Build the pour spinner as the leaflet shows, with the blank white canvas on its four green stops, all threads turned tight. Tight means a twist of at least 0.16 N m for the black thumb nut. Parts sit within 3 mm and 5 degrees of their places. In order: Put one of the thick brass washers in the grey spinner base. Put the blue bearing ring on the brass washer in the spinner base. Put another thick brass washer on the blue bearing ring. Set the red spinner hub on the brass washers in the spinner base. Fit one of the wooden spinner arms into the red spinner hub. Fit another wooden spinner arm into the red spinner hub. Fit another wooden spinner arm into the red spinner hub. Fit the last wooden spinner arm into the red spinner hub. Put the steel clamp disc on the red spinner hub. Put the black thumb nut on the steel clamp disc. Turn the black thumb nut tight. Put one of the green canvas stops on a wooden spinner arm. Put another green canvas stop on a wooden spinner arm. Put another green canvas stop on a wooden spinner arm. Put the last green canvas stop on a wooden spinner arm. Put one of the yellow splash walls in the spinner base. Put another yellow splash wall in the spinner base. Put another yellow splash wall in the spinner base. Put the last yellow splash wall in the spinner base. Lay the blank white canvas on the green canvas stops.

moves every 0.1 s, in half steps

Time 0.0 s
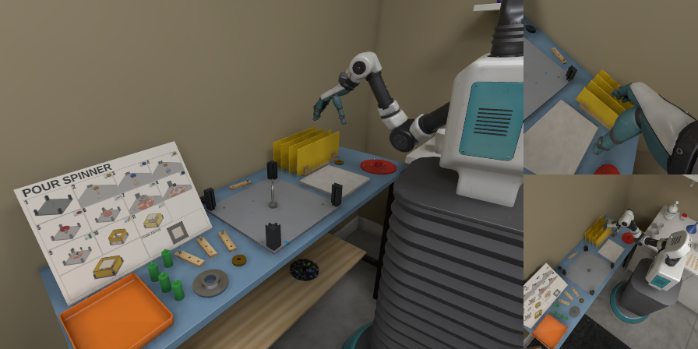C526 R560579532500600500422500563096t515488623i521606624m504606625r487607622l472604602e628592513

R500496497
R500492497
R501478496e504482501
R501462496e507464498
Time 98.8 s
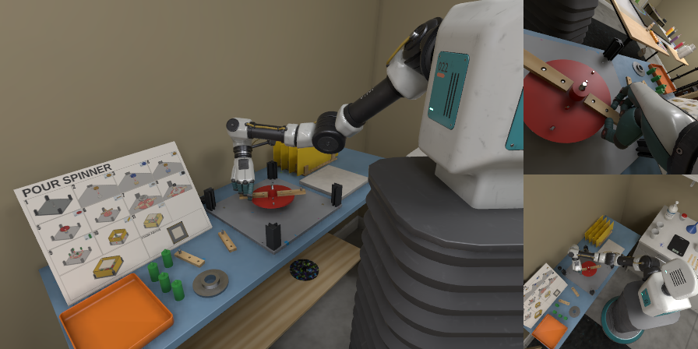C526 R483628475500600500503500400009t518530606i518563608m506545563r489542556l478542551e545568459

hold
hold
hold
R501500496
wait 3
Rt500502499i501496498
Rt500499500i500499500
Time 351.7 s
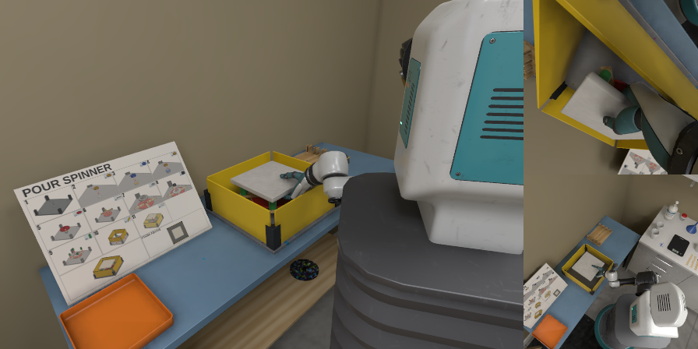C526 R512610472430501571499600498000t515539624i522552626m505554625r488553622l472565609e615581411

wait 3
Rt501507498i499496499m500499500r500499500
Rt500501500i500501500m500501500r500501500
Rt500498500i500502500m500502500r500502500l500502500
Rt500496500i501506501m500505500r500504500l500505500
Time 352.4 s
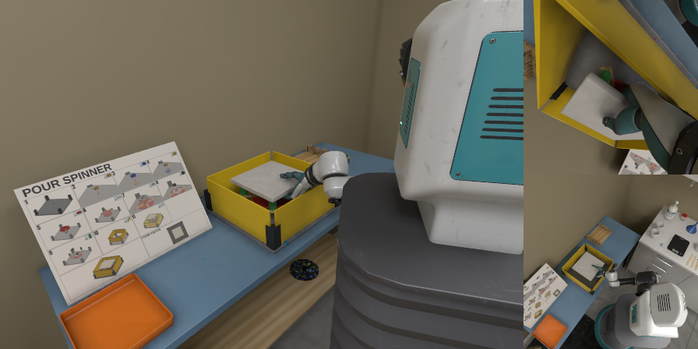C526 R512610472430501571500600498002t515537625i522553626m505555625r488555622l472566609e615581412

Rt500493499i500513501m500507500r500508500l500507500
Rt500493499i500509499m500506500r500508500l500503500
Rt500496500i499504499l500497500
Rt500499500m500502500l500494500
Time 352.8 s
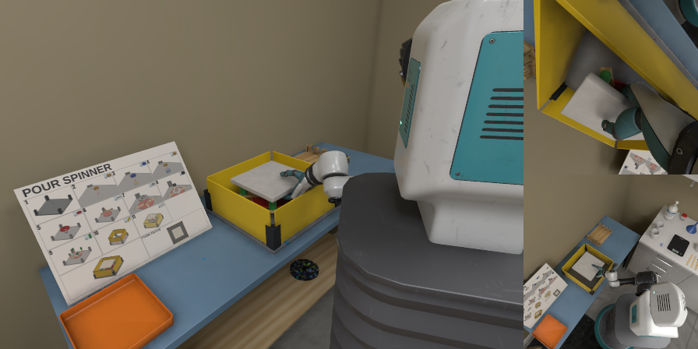C526 R512610472430502571500600498017t515530624i521563626m505561625r488563622l472569609e615581412

Rt500498501i499503500m499505501r500504500l500499500
R496502495506502499500t500498500
R498502493506504499500t500495500i500506500m500506500r500506500l501505500
R498504493501502498500m500504500
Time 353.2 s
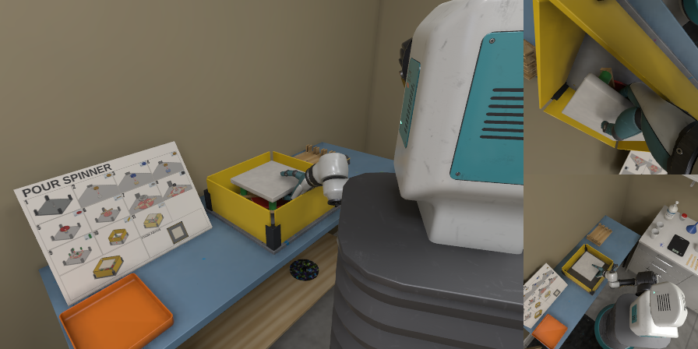C526 R513610472431500572500600500025t515527624i521567626m504567625r488568622l472570609e615582410

R496502495495502494500t500494500i500506500m500506500r500506500l500505500
R498504493488500486500l500504500
R499504492483500483500t500493500i500506500m500506500r500506500l500506500
R501504488481500481500l500505500
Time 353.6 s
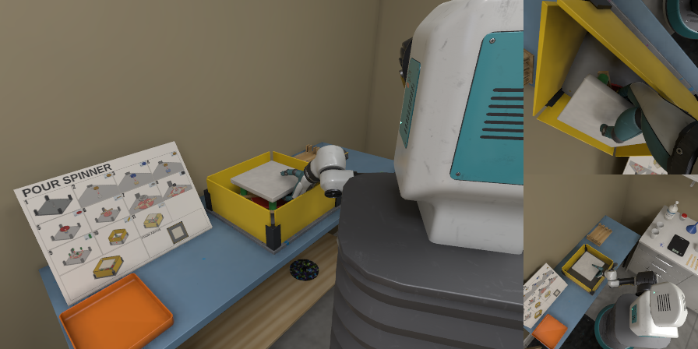C526 R514611471432514572510599490037t515521624i521573626m504573625r488574622l473576609e613582412

R499504487483500483500t500493500i500507500m500507500r500506500l500507500
R499504487485500484500m500505500
R497504490486500485500t500493500i500507500m500507500r500507500l500505500
R495504494483500483500l500504500
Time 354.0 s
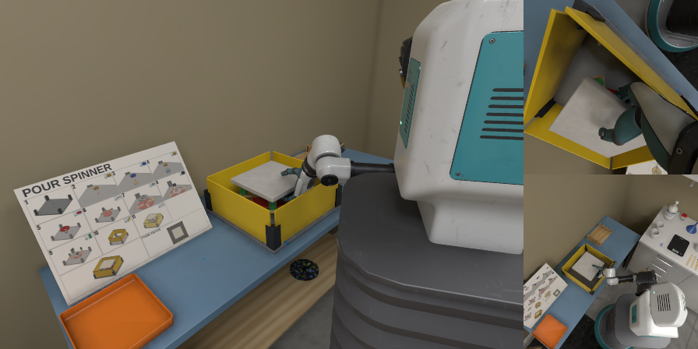C526 R515613470434530569521595479052t515514624i521580626m504580625r488581622l472582609e611581418

R495504494480502480500t500493500i500506500m500507500r500507500l500507500
R495502494475502477500
R494500491474500474500t500493500i500506500m500506500r500506500l500506499
R495496489473500473500
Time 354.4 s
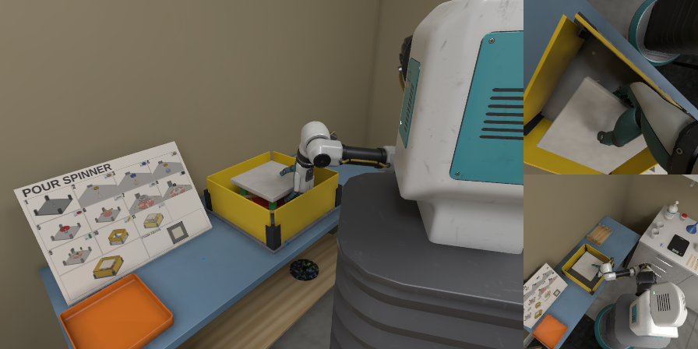C526 R516613469441553561537585462065t515507624i521587626m504587625r488587622l472590609e606577431

R495496486474500474500t500495500i500505500m500504500r500504500
R494494488478500476500
R494496488480500480500
R494496488481500481500
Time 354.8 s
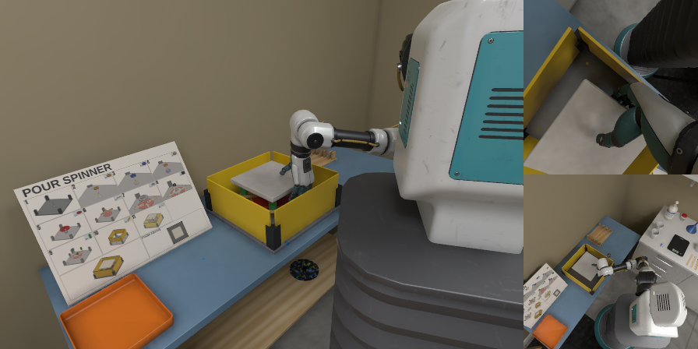C526 R518612467451571551549570449072t515503624i521590626m504590625r488590622l472591608e601571443

R493498490480500480500
R491498491478500479500
R490492493478500476500
R490488493478500476500
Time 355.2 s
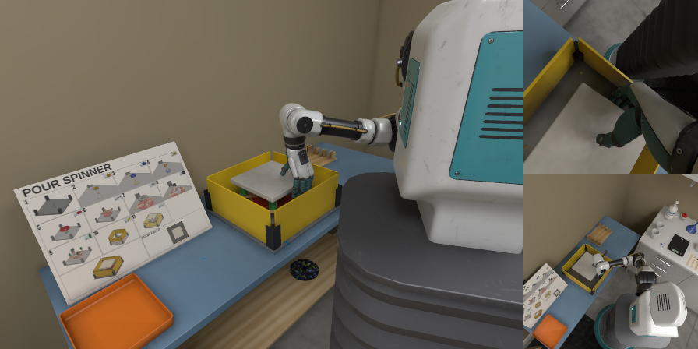C526 R519610466463585538559553439072t515503624i521590626m504590625r488590622l472591608e594567450

R491482491481500481500
R494478491488500489500
R494470491
R491460491
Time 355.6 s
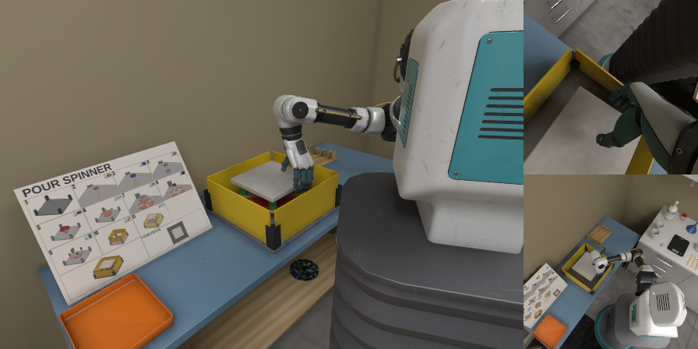C526 R520603465469590532562544435072t515503624i521590626m504590625r488590622l472591608e591561456

R482450497t500488500i500511500m500512500r500512499l500510496
R471440509t501484499i500515499m500516500r500517500l500512494
R467452511l500511494
R474476506
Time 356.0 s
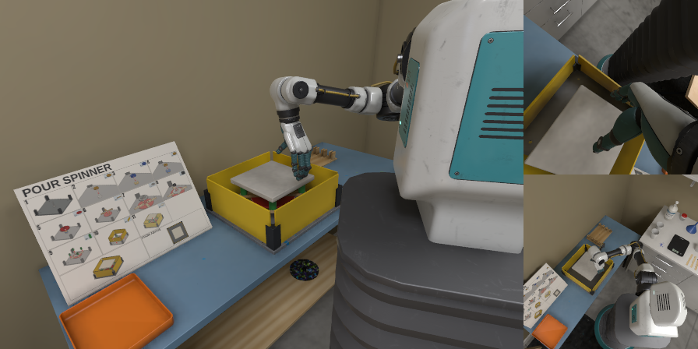C526 R518592467469590532562545435096t515489623i521604625m504605626r487607622l473600604e589549464

Ri500502499
hold
hold
hold
hold
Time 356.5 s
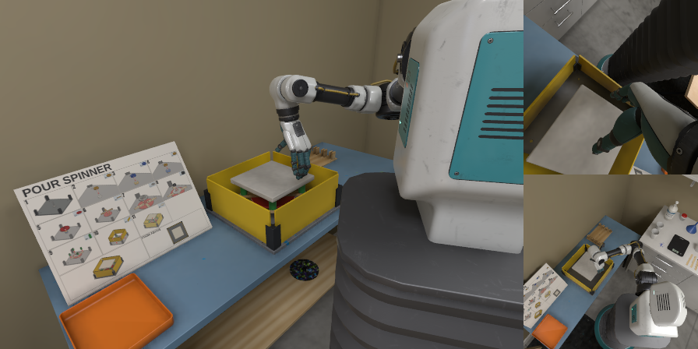C526 R518592467469589532562545435096t516488623i521602626m504606625r488607622l473601604e589548464

hold
hold
hold
hold
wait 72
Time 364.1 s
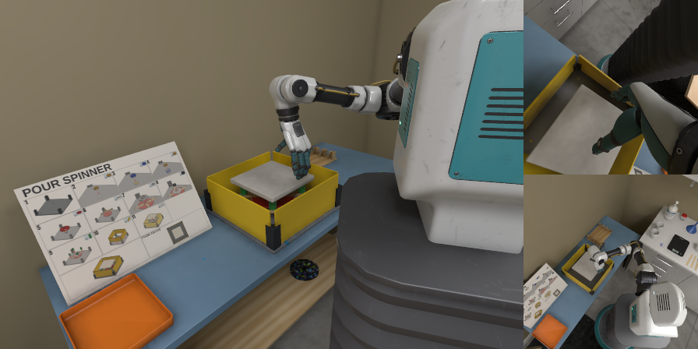C526 R518592467469589532562545435096t516488623i521604625m504606625r488607622l472603603e589548464

hold
hold
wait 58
R481486499
R476462502
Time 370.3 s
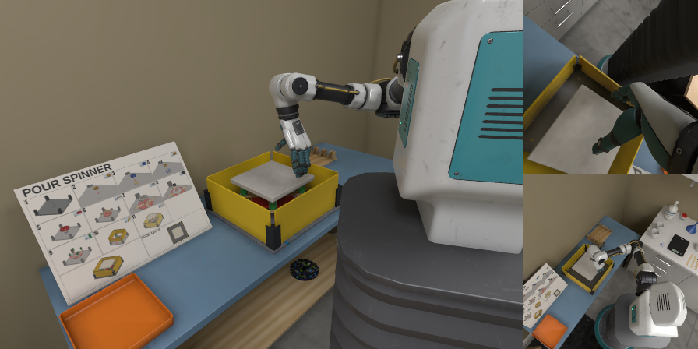C526 R518589467469589532562545436096t516488623i521604625m504606625r488607622l472603603e589547465

R472442504497500500500
R472436504
R472444504
R473458503
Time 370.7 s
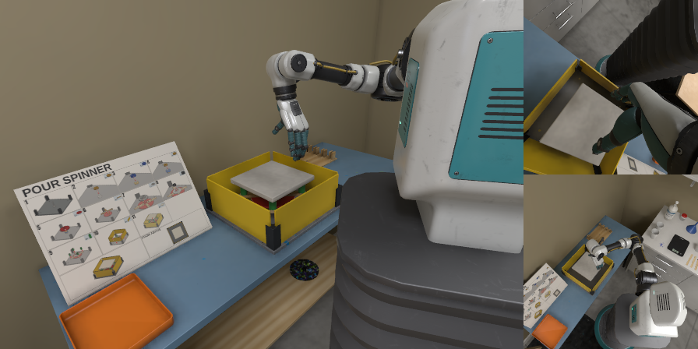C526 R516576469468590531562544435096t516488623i521604625m504606625r488607622l472603603e587536469

R476478500
R480494497501500498500
hold
hold
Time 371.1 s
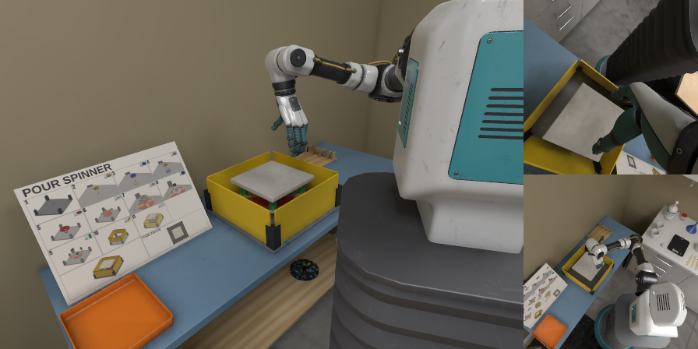C526 R516574470468589532562545435096t516488623i521604625m504606625r488607622l472603603e585536470

hold
hold
hold
hold
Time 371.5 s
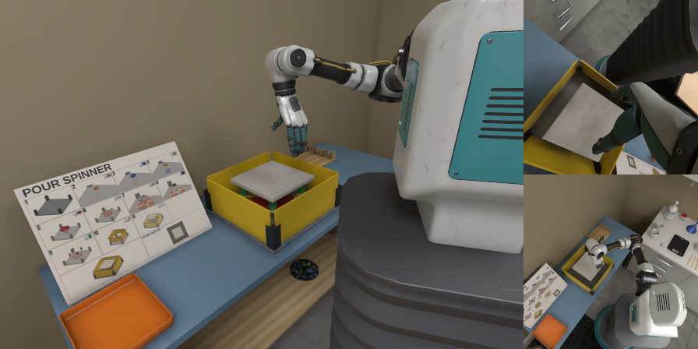C526 R516574470468589532562545435096t516488623i521604625m504606625r488607622l472603603e586536470

hold
hold
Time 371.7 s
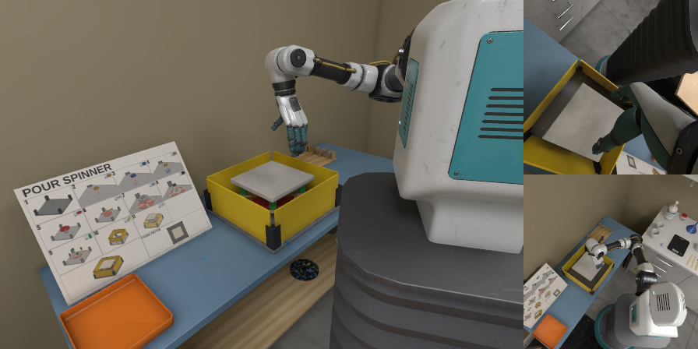C526 R516574470468589532562545435096t516488623i521604625m504606625r488607622l472603603e586536470

hold
hold
hold
hold
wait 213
done
